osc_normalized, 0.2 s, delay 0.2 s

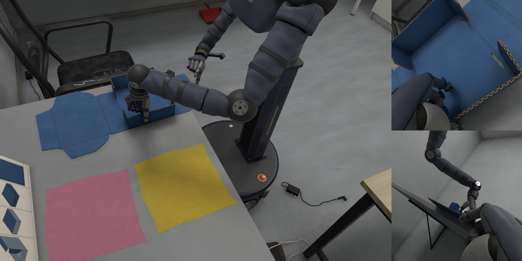R 193 -158 738, 49 70 -51, 29 43 86, 72, tips 15 -12 123, 16 105 124, 6 44 74, -10 40 66, -21 39 60. L 488 85 834, -2 34 -94, -6 94 34, 22, tips 10 -36 123, 16 -103 124, 6 -44 74, -10 -40 66, -22 -39 60. Base. Camera 621 798 1633, -27 -58 -77, -93 36 6

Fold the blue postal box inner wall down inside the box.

[0.004, 0.014, -0.030, 0.004, -0.006, -0.009, -0.49, 0.000, 0.000, 0.000, 0.000, 0.000, 0.000, 0.000, 0.000, 0.000, 0.000, 0.000, 0.000, 0.000, 0.000, 0.000, 0.000, 0.000, 0.000, 0.000, 0.000, 0.000, 0.58, 0.000, 0.000, 0.000, 0.000, 0.000, 0.000, 0.000, 0.000, 0.000, 0.000, 0.000, 0.000, 0.000, 0.000, 0.000, 0.000, 0.000, 0.000]
